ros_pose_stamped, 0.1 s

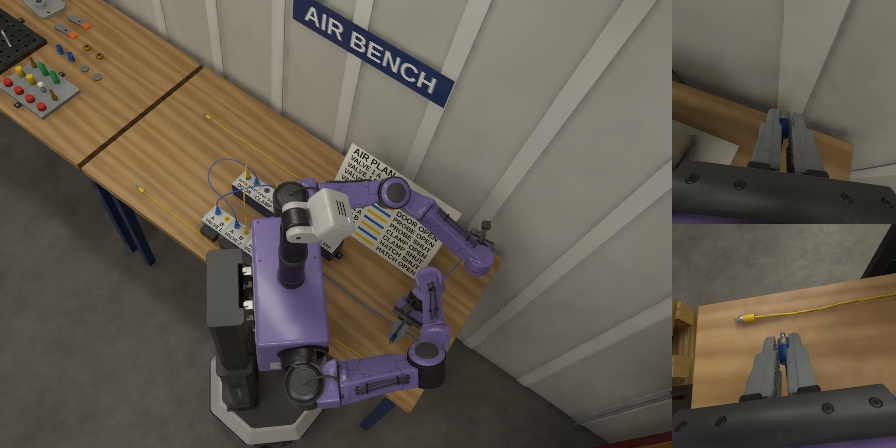R 374 -64 95, -45 -52 -72, -76 65 1, 13. L 694 246 141, 35 72 -60, 87 -48 -7, 13. Base. Camera -24 -495 1657, 15 46 -87, 99 -11 11
right_pose: {position: {x: 0.3740, y: -0.0638, z: 0.0954}, orientation: {x: 0.392, y: -0.842, z: 0.151, w: 0.339}}
right_gripper: {position: 0.0127}
left_pose: {position: {x: 0.6937, y: 0.2458, z: 0.1413}, orientation: {x: -0.778, y: -0.441, z: -0.367, w: 0.255}}
left_gripper: {position: 0.0127}
base: {forward: 0.0000, left: 0.0000, turn_left: 0.000}

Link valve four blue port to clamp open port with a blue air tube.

right_pose: {position: {x: 0.3710, y: -0.0501, z: 0.1106}, orientation: {x: 0.411, y: -0.866, z: 0.111, w: 0.264}}
right_gripper: {position: 0.0000}
left_pose: {position: {x: 0.7025, y: 0.2232, z: 0.2070}, orientation: {x: -0.791, y: -0.413, z: -0.358, w: 0.276}}
left_gripper: {position: 0.0000}
base: {forward: 0.0001, left: 0.0000, turn_left: 0.000}
